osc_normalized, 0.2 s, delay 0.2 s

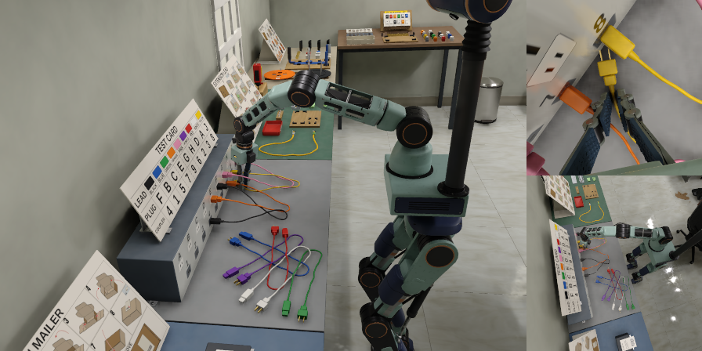R 645 -223 24, 12 -6 -99, -60 -80 -2, 13. Base. Camera 260 1380 968, 16 -86 -48, -99 -15 -7

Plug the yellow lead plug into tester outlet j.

[0.000, 0.004, 0.001, 0.000, 0.000, 0.000, 1.00, 0.000, 0.000, 0.000]
